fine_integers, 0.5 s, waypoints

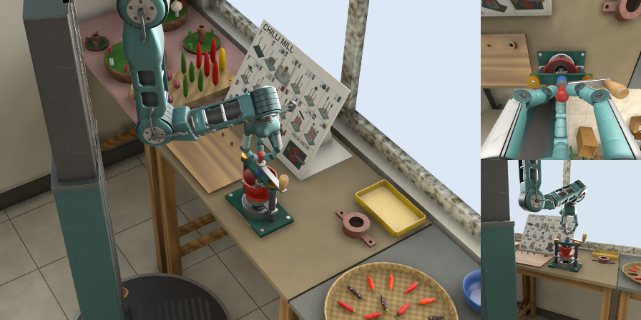R 340 29 213, 0 2 -100, -13 -99 -2, 16, tips 0 -15 152, 15 9 152, -14 8 152. Base. Camera 38 -1448 1590, 12 72 -68, 99 -17 0
33990,2880,21292,-31138,1961,38,1551,0,-1456,15223,1500,866,15205,-1410,814,15221,0,0,0

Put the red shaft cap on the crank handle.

33990,2847,20224,-31146,1897,-51,49,0,-450,14769,156,98,14468,-150,95,14572,0,-1,0
